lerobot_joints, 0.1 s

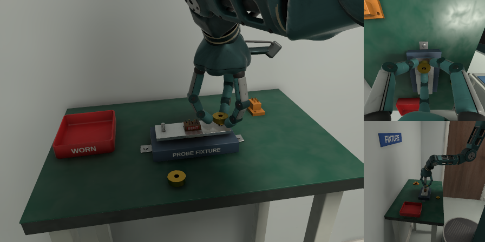R joints -47 9 81 -32 -65 -124, 387 255 59, -1 0 -100, -100 2 1, 29, tips 0 -23 152, 19 11 153, -19 11 152. Torso joints 823. Base. Camera -102 129 326, 81 34 -48, 37 -93 -4
{"j1.pos": -47.1, "j2.pos": 9.0, "j3.pos": 80.9, "j4.pos": -31.8, "j5.pos": -64.8, "j6.pos": -124.4, "grip.pos": 20, "thumb_x.pos": 0.0, "thumb_y.pos": -23.3, "thumb_z.pos": 152.1, "index_x.pos": 19.5, "index_y.pos": 11.2, "index_z.pos": 153.0, "middle_x.pos": -19.5, "middle_y.pos": 11.3, "middle_z.pos": 152.3, "t1.pos": 823.1, "forward.pos": 0.0, "left.pos": 0.0, "turn_left.pos": 0.0}

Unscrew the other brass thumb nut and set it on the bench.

{"j1.pos": -49.5, "j2.pos": 14.6, "j3.pos": 73.3, "j4.pos": -39.3, "j5.pos": -80.9, "j6.pos": -97.6, "grip.pos": 28, "thumb_x.pos": 0.0, "thumb_y.pos": -28.6, "thumb_z.pos": 152.1, "index_x.pos": 25.0, "index_y.pos": 14.4, "index_z.pos": 152.5, "middle_x.pos": -23.8, "middle_y.pos": 13.9, "middle_z.pos": 152.3, "t1.pos": 823.0, "forward.pos": 0.0, "left.pos": 0.0, "turn_left.pos": 0.0}
